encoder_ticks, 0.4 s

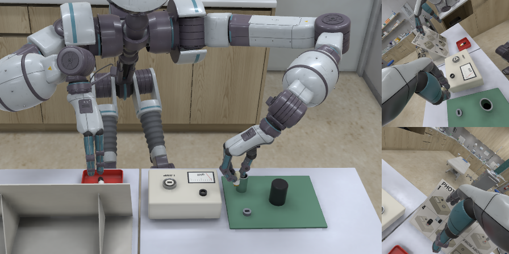R joints 109 58 -50 136 65 -102 65, 609 -197 986, 0 0 -100, 100 0 0, 119, tips 21 -14 152, 30 130 154, 6 130 155. L joints 145 62 -110 110 125 -58 -51, 661 212 890, 0 0 -100, -4 100 0, 6, tips 21 -45 153, 30 -69 155, 6 -74 154. Torso joints 276. Camera 1825 -279 1935, -78 23 -58, 25 97 5
3283,2704,1484,3593,2788,887,2793,119,21,-14,152,30,130,154,6,130,155,3698,2753,798,3295,3475,1390,1462,6,21,-45,153,30,-69,155,6,-74,154,276

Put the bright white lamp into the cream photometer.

3284,2704,1485,3593,2789,887,2793,119,21,-14,152,30,130,154,6,130,155,3719,2688,788,3389,3420,1477,1615,0,22,-55,150,30,-62,153,6,-70,153,275
